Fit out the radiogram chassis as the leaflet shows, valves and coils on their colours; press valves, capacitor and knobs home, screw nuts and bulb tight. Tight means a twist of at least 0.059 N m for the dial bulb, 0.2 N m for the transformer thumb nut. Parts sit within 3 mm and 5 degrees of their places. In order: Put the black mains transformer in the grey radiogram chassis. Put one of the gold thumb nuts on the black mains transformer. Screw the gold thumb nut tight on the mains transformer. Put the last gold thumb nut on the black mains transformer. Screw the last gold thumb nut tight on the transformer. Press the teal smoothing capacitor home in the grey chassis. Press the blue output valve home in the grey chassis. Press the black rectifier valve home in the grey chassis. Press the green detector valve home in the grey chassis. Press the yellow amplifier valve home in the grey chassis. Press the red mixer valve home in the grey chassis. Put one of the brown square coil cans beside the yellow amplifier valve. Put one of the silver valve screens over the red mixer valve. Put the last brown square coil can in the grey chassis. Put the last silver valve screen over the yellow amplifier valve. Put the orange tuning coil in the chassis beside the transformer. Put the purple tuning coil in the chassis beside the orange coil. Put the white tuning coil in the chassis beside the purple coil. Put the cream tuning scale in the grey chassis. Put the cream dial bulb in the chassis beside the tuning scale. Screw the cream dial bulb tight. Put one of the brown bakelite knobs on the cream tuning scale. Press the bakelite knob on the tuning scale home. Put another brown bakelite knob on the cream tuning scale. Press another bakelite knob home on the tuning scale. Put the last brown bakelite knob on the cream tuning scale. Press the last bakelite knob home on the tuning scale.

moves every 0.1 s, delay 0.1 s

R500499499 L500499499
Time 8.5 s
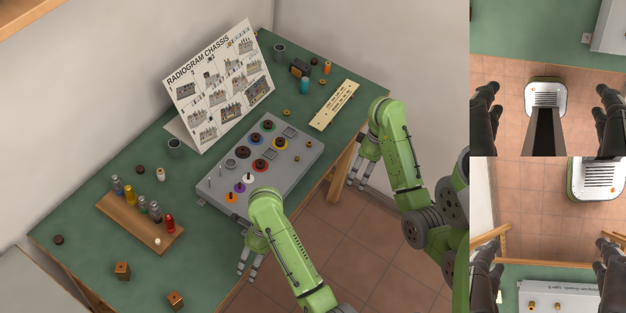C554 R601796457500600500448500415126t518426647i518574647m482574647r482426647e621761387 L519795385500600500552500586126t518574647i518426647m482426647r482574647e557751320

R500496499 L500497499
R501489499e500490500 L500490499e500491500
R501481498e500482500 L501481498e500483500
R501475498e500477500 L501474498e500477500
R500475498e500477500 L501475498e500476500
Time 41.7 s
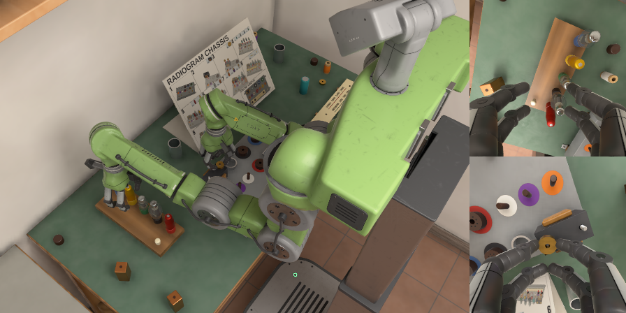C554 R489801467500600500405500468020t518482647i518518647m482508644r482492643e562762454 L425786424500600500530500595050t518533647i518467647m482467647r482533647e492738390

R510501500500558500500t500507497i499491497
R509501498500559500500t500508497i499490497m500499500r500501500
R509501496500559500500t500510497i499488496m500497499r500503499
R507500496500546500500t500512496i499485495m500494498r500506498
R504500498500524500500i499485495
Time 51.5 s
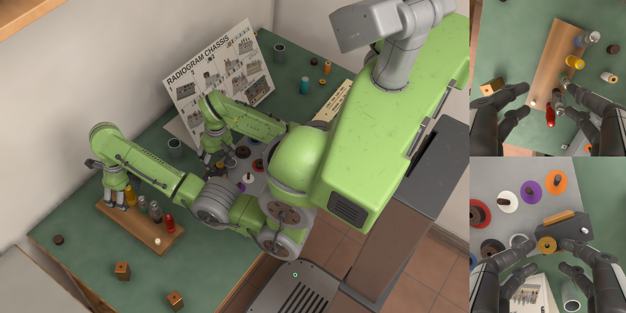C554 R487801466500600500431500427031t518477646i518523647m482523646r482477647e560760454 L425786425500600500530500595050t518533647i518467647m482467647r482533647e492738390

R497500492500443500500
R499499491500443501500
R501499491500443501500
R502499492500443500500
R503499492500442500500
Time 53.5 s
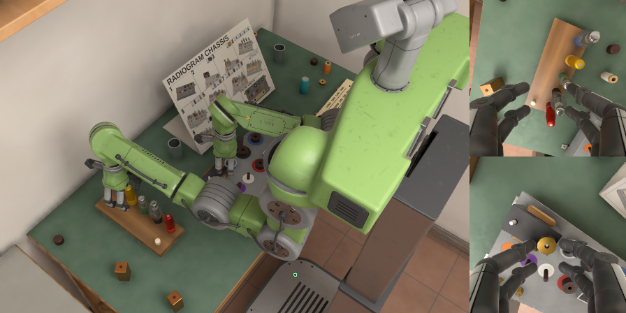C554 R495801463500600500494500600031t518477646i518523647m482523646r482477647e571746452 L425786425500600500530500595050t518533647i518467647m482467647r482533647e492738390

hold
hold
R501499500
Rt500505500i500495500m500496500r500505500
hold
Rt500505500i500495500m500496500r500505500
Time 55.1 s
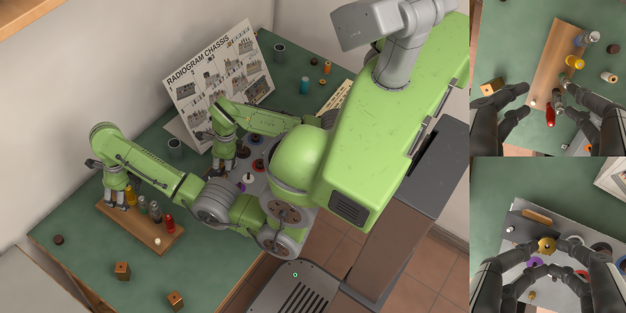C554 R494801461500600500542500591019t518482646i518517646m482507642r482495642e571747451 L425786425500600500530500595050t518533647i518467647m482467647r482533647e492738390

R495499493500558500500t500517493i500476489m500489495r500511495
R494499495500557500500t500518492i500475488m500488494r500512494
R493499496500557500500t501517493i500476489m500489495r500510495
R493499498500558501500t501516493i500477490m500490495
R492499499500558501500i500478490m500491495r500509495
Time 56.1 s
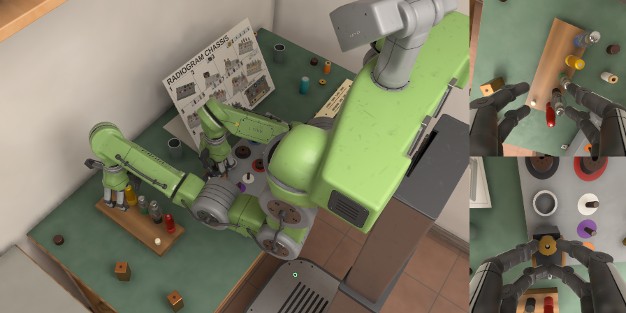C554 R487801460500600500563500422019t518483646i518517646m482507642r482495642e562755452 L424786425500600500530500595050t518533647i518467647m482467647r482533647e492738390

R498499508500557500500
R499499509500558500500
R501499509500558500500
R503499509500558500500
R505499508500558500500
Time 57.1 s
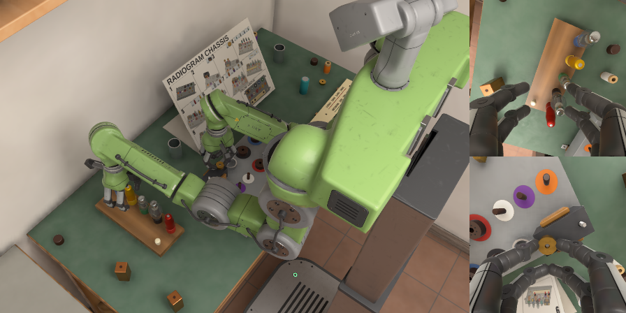C554 R489801467500600500402500479019t519483646i518517646m482507642r482495642e562763454 L424786425500600500530500595050t518533647i518467647m482467647r482533647e492738390

R510499499500558500500
R509499498500558500500
R509499496500558500500
R507499496499545500500
R504499498499523500500
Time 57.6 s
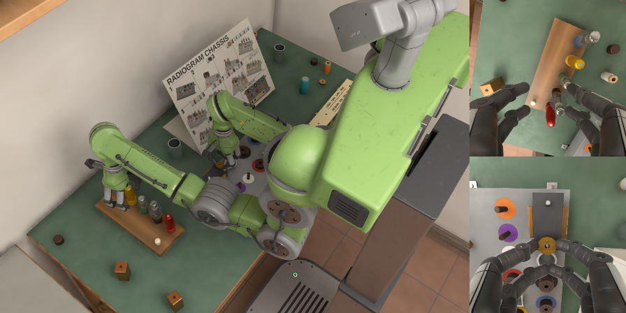C554 R493801466500600500427499568019t519483646i518517646m482507642r482495642e565767453 L425786425500600500530500595050t518533647i518467647m482467647r482533647e492738390

R502499500500507500500
hold
hold
R501499500t500508497i500489496m500496498r500504498
Rt500499500i500499500m500499500r500501500
Ri500501500m500501500r500499500e500496500 Le499501501
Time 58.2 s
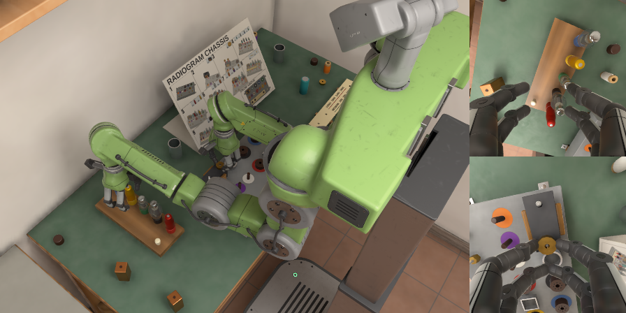C554 R493801466500600501431499573020t519481646i518518646m482507642r482495642e565767453 L425786425500600500530500595050t518533647i518467647m482467647r482533647e492738390

R501499500500496500500t500499500i500501500m500501500r500498500
R499499502500478500500t500499500i500502500m500502500r500498500
R496499504500457500500t500498500i500503500m500503500r500497500
R494499504500445500500t500496499i500504499m500504500r500496500
R493499502500442500500r500497500
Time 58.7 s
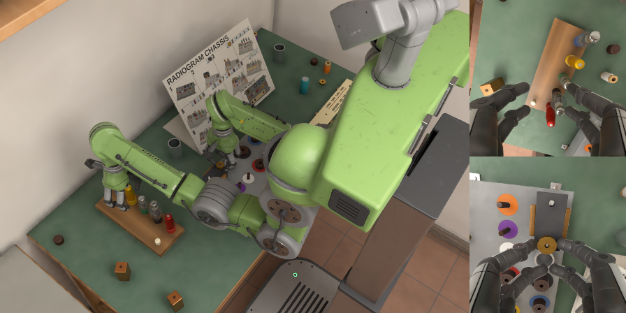C554 R492801467500600500405500531028t519478646i518522646m482511643r482491642e563764454 L425786425500600500530500595050t518533647i518467647m482467647r482533647e492738390

R493499500500442500500t500499500i500502500m500507502r500491502
R492499499500442500500m500509503r500490504
R493500497500443500500m500509503r500490504
R494499495500443500500
R495499494500442501500m500503501r500496500
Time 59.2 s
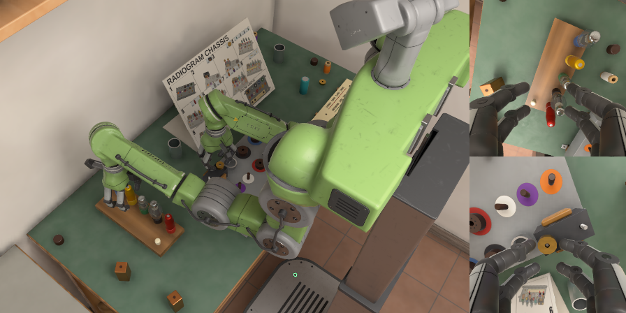C554 R487801466501600500424501435031t519477646i518524646m482521646r482479646e560760454 L425786425500600500530500595050t518533647i518467647m482467647r482533647e492738390

R496499493500442501500r500498500
R498499492500442500500m500502500
R500499491500443500500m500501500
R501500491500443500500
R503499491500442500500r500499500
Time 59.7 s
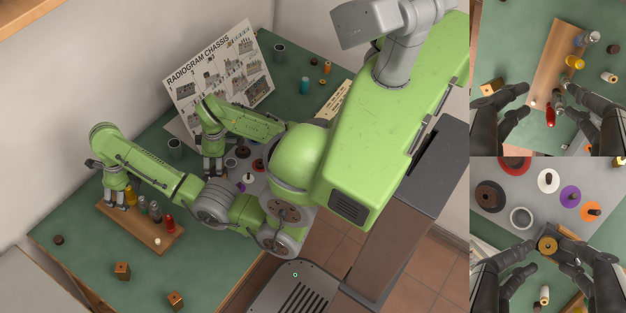C554 R486801462500600500515500401031t519477646i518524646m482523646r482477646e560757453 L425786425500600500530500595050t518533647i518467647m482467647r482533647e492738390

R505499492500442500500
R506499493500443501500
R507500494500443501500
R509500495500442500500
R510498497500442500500
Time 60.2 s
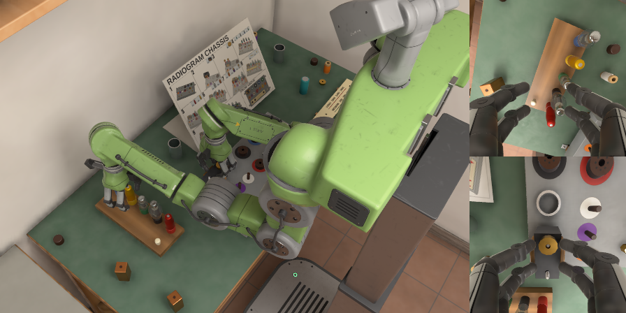C554 R488801458500600500592500461031t519477646i518524646m482523646r482476646e564754451 L425786425500600500530500595050t518533647i518467647m482467647r482533647e492738390

R510497499500442500500
R510499500500443500500
R510501502500442500500
R509501504500442500500
R508500505500442500500
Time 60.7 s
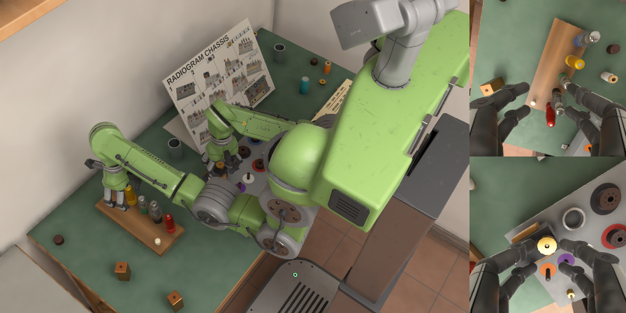C554 R493801459500600500581500558031t519477646i518524646m482523646r482476646e569751451 L425786425500600500530500595050t518533647i518467647m482467647r482533647e492738390

R507500506500443500500
R506500508500443500500
R504499508500442500500
R502499508500446501500
R501499505500465501500
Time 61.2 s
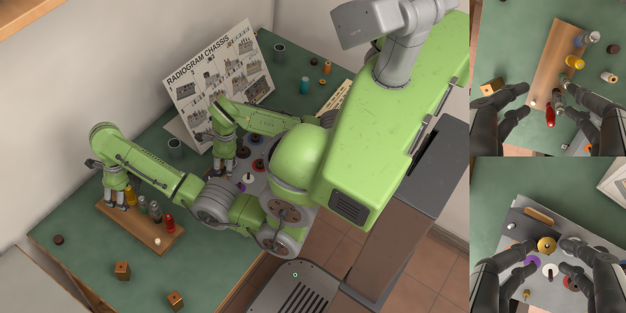C554 R495801463500600500495500600031t519477646i518524646m482523646r482476646e571746452 L425786425500600500530500595050t518533647i518467647m482467647r482533647e492738390

R501499502500486500500
hold
hold
Rt500502500i500498500m500498500r500502500
Rt500504500i500496500m500496500r500504500
Ri500496500r500504500
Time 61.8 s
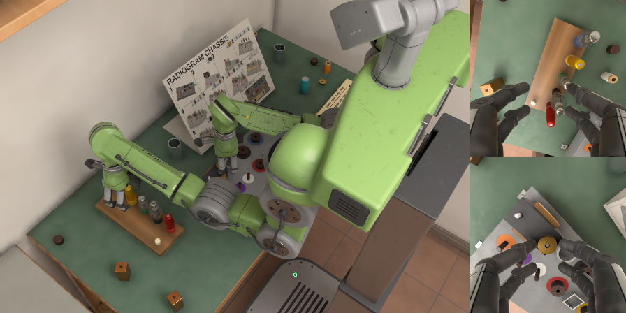C554 R495801463500600500483500598027t519479646i518522646m482521646r482478646e571746452 L425786425500600500530500595050t518533647i518467647m482467647r482533647e492738390

Rt500504500i500496500m500496500r500504500
Rt500501500i500496500m500496500r500504500
Ri500499500m500501500r500501500
Rt500513495i500481492m500483493r500518493
Rt500526488i500464481m500467482r500534482
R501500500500504500500t500532482i500457472m500462474r500538474
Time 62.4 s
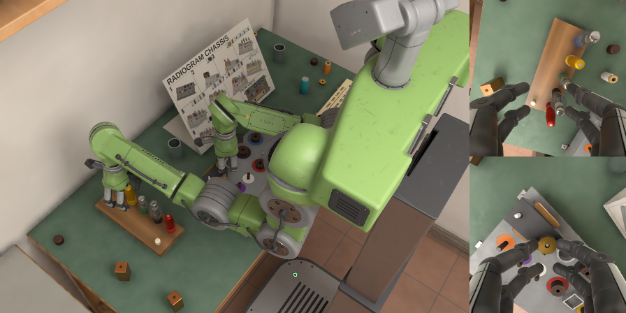C554 R495801463500600500483500598019t519482646i518518646m482506641r482495641e571746452 L425786425500600500530500595050t518533647i518467647m482467647r482533647e492738390

R501499497500522500500t499528485i500460476m500474484r500525484
R501499493501543500500t499527487i500463479m500476487r500523486
R499499492501555500500t500525488i500465481m500479488r500521488
R498499492500557501500t501524489i500467483m500480489r500520489
R496499493500558501500t501522490i500469484m500482490r500518490
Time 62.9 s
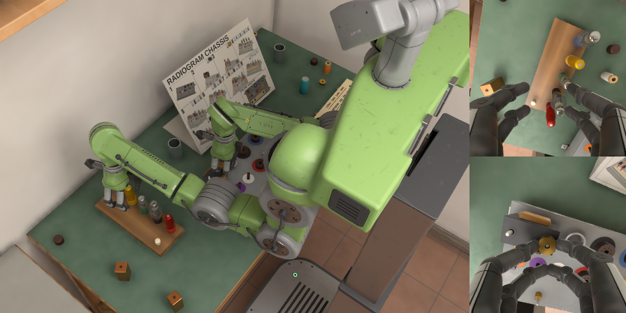C554 R494801460500600500550499587018t518483646i518517646m482505641r482495642e570749451 L425786424500600500530500595050t518533647i518467647m482467647r482533647e492738390

R495499494500558500500t500521491i500470486m500484492r500517491
R494499496500558500500t500520491i500471486m500485492r500515492
R493499497500558501500t500519492i500473488m500486493r500514493
R492499499500558501500i500474488m500487493r500513493
R492499500500558500500t500518493i500475489m500488494r500512494
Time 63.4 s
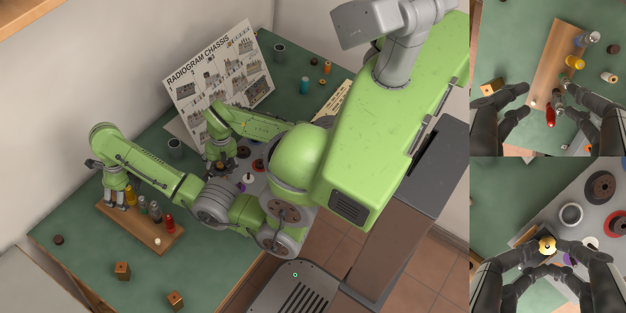C554 R490801458500600500600500502018t518483646i518517646m482505642r482494642e566754451 L424786424500600500530500595050t518533647i518467647m482467647r482533647e492738390

R493499503500558500500t501517493m500489494
R493499504500557500500t501516494i499476490m500490495r500511495
R494499506500557500500t501515494i499477491m500491496r500509496
R496499507500557501500t500514494i499479491m500492496r500508496
R497499508500558501500t500513495i499480492m500493497r500507497
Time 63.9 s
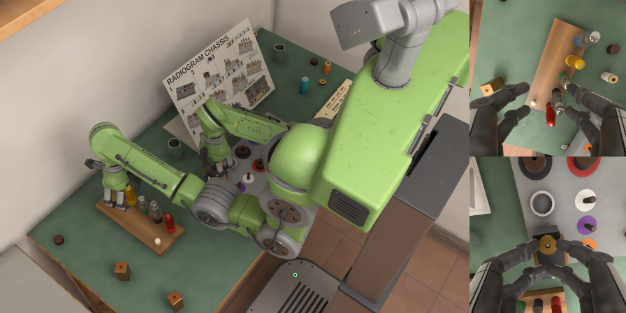C554 R486801460500600500555500416019t519483646i518518646m482505642r482494642e561757452 L424786424500600500530500595050t518533647i518467647m482467647r482533647e492738390

R499499509500558500500t500512496i499481493m500495498r500506498
R501499509500558500500t500511496i499482493r500505498
R502499509500558500500i499483493m500496498r500504498
R504500508500558500500t500510496i499484494m500498499r500503498
R505499508500558500500t500509497i499486495m500499500r500502499
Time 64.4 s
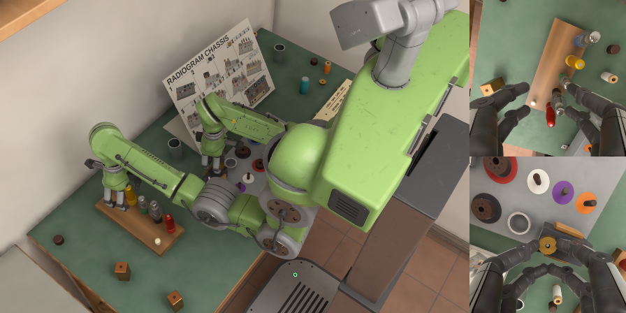C554 R486801464500600500457500410019t518483646i518518647m482506642r482493643e560760454 L425786425500600500530500595050t518533647i518467647m482467647r482533647e492738390

R507499506500557500500i499486495r500501500
R508499505500557500500i499486495
R509500504500557500500t500509496i499487495m500499499
R510500503500558500500t500508497i499488496r500501500
R510499501500558500500i499489496m500501500
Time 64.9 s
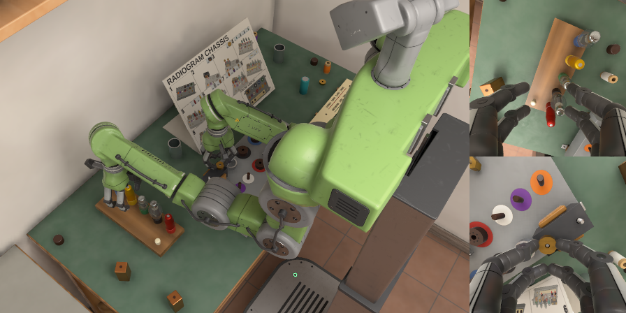C554 R490801467500600500401500489020t518482647i518518647m482507643r482493643e562764454 L425786425500600500530500595050t518533647i518467647m482467647r482533647e492738390

R510499499500558500500i499487496m500499500r500502499
R509499497500557500500t501510496i498486495m500497499r500503498
R508500496500554500500i498486495
R505499497500535500500i498487495r500502499
R503499499500514500500i498487495m500498499
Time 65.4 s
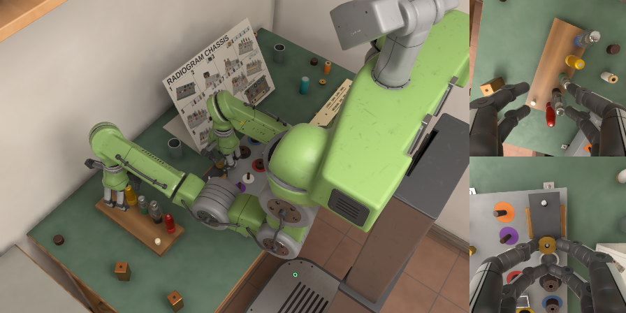C554 R493801466500600501430500571019t519482647i518518646m482507643r482493643e564767453 L425786425500600500530500595050t518533647i518467647m482467647r482533647e492738390

Rt500510496i498486495m500497499
Ri498486495r500503499
Rt500508497i499489496m500498499r500502499
R501500500t500503499i500496499m500499500r500501500
Rt500499500i500501500m500501500r500499500
Rt500499500i500502500m500502500
R501499500500497500500t500499500i500502500m500502500r500498500
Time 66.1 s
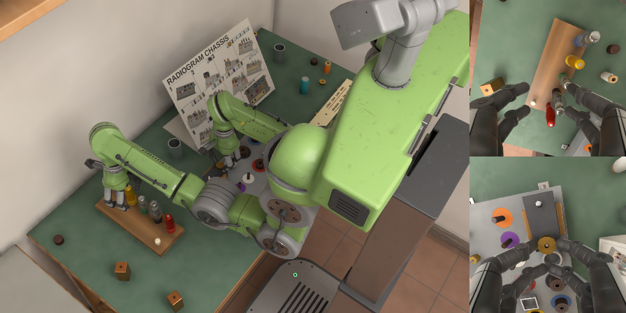C554 R493801466500600500431500572023t519480647i518519647m482508643r482492643e564767453 L425786425500600500530500595050t518533647i518467647m482467647r482533647e492738390

R499499502500479500500t500498500i500502500m500503500r500497500
R496499504500458500500t500495500i500505500m500508501r500492501
R494499504500447500500i500504500m500511502r500489502
R493499502500445500500t500499500i500502500m500511503r500490503
R493499501500445500500r500492502
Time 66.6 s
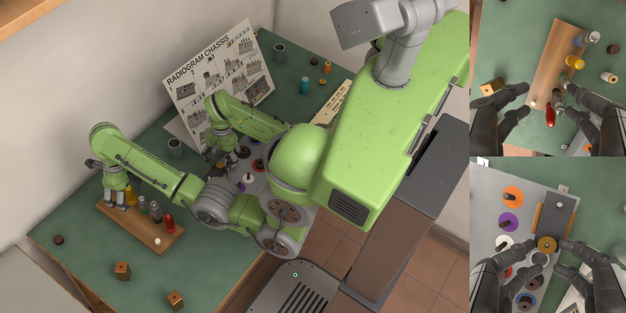C554 R491801467500600500403500523032t519475647i518524647m482517644r482483645e563765454 L425786425500600500530500595050t518533647i518467647m482467647r482533647e492738390

R493499499500444500500m500505502
R493499497500444501500
R494500496500444501500
R495500495500445500500
R496499493500445500500
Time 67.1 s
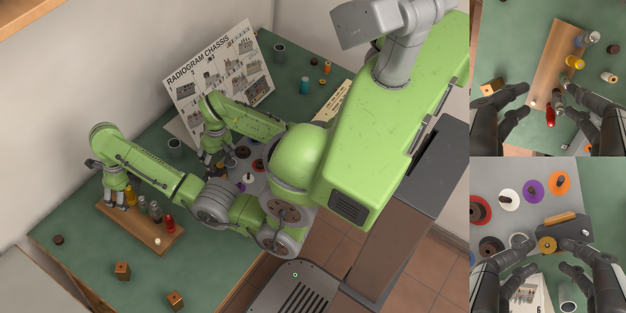C554 R487801466500600500434500425031t519477647i518524647m482523647r482477646e560761454 L425786425500600500530500595050t518533647i518467647m482467647r482533647e492738390

R498499492500445500500r500499501
R499499492500445501500
R501498492500445500500
R502496492500445500500
R504499492500444500500
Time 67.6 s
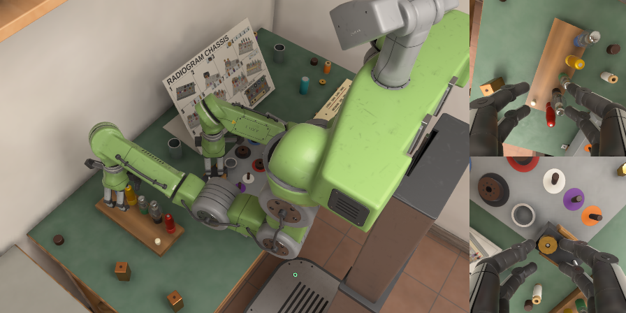C554 R486801461500600500525500403031t519477647i518524647m482523647r482476647e560758453 L425786425500600500530500595050t518533647i518467647m482467647r482533647e492738390

R505501492500444501500
R507502493500444500500
R508500495500445500500
R509499496500445500500
R509499497500444500500
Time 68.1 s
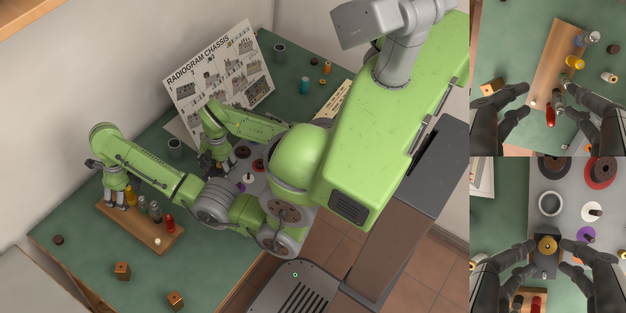C554 R489801458500600500595500467031t519477647i518524647m482523647r482476647e564755451 L425786425500600500530500595050t518533647i518467647m482467647r482533647e492738390

R509499499500444500500
R510500501500444500500
R510500502500445500500
R509500503500445500500
R507499505500445500500
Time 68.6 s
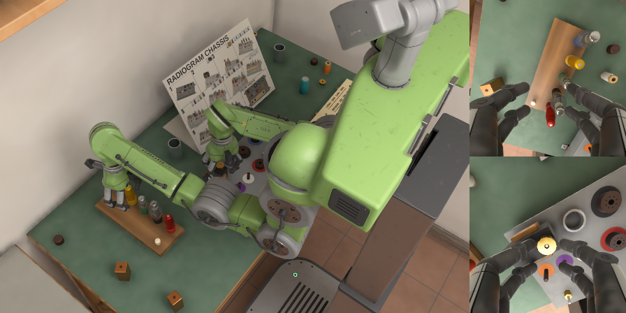C554 R493801459500600500580500560031t519477647i518524647m482523647r482477647e569752451 L425786425500600500530500595050t518533647i518467647m482467647r482533647e492738390

R506500506500448500500
R504499504500466500500
R502499502500486500500
Re503481500
hold
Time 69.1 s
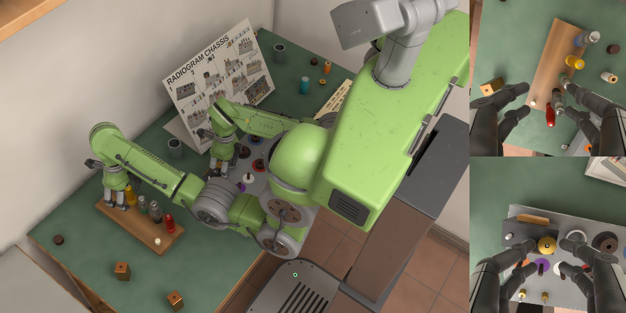C554 R494801461500600500541500591031t519477647i518524647m482523647r482477647e570749452 L425786425500600500530500595050t518533647i518467647m482467647r482533647e492738390

Re503484499
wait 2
Rt500503500i500497500m500497500r500504500e502487499
Rt500509500i500491500m500491500r500509500e502487499
Rt500504499i500495499m500494499r500506499
Rt500514494i500479491m500479491r500521491
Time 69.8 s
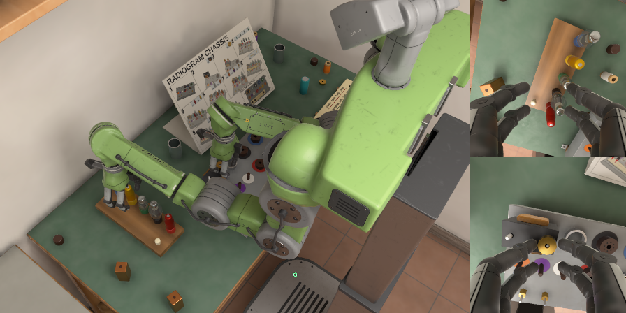C554 R494801461500600500541500591022t519481647i518519647m482518647r482482647e570748452 L425786425500600500530500595050t518533647i518467647m482467647r482533647e492738390

Rt500526486i500464479m500465479r500535479
R502499500t500534480i500454469m500460471r500540471
R501499500500504501500i500456470m500469477r500531477
R499498497500523501500t499534480i500455469m500468477r500532477
R497498495500544500500
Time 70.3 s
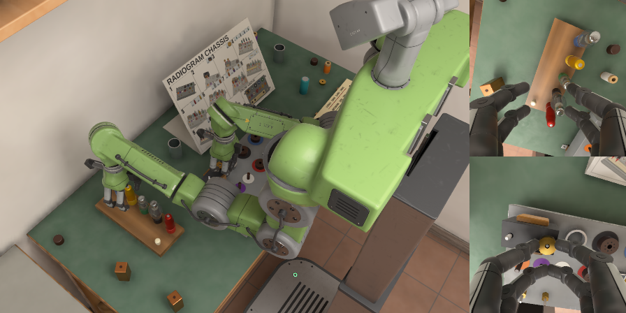C554 R494802460500600500545500589017t519483645i518516645m482505641r482495641e570749451 L424786425500600500530500595050t518533647i518467647m482467647r482533647e492738390

R495498494500556500500
R494498495500559500500
R493498497500559500500
R493498498500559500500
R493498500501559501500
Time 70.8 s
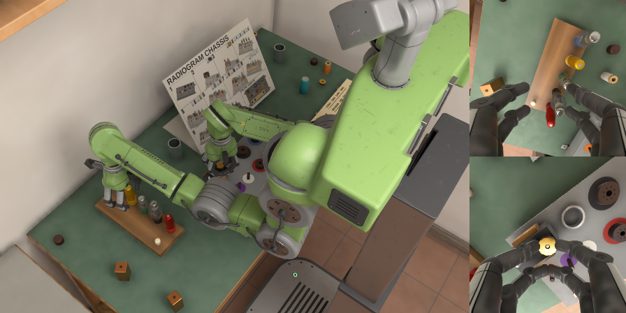C554 R491802458501600500599500512017t518483645i518517645m482504641r482495641e566753451 L424786425500600500530500595050t518533647i518467647m482467647r482533647e492738390

R493498502501559501500
R493498504500559500500
R494498505500559500500
R495498507500559500500
R497498508500559500500
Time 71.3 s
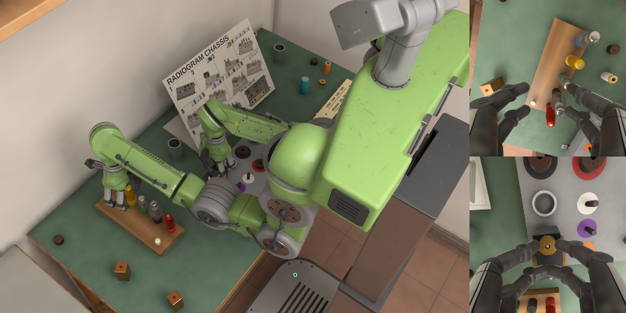C554 R487802460500600500560500420017t518483645i518517645m482504641r482495641e561757452 L425786425500600500530500595050t518533647i518467647m482467647r482533647e492738390

R499498508500559500500
R500498509500559500500
R502498509500558500500
R504498508500559500500
R505498507500559500500
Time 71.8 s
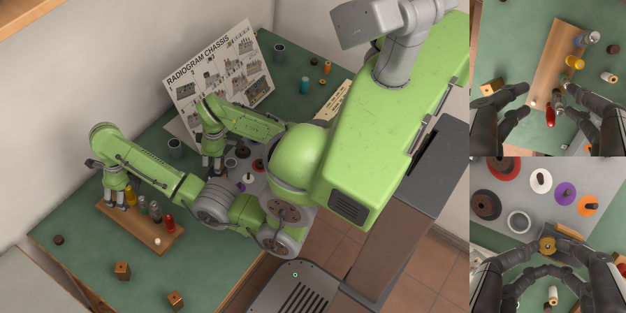C554 R486802464500600500463500407017t518484645i518517645m482504641r482495641e560760454 L425786425500600500530500595050t518533647i518467647m482467647r482533647e492738390

R507498507500558500500
R506498505500549500500
R506498503500539500500t501533481i499454469
R505498502500533499500i499455469
R505498502500532499500i499455469
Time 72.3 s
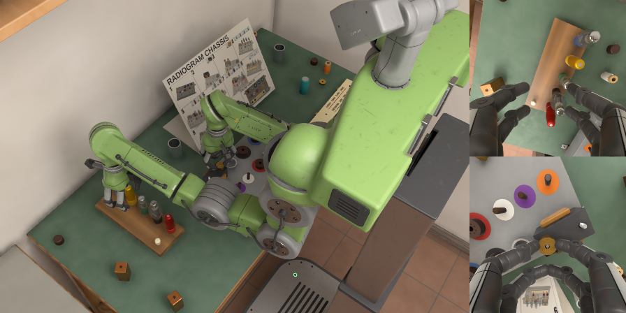C554 R489802466499600500405499468017t518483645i518517645m482504641r482495641e562763454 L425786424500600500530500595050t518533647i518467647m482467647r482533647e492738390

R506498501500532500500i498455469
R506498500500532500500i498455469
R506498500500532500500i498454469
R505498500500531500500i498454469
R504498500500520500500i498454469
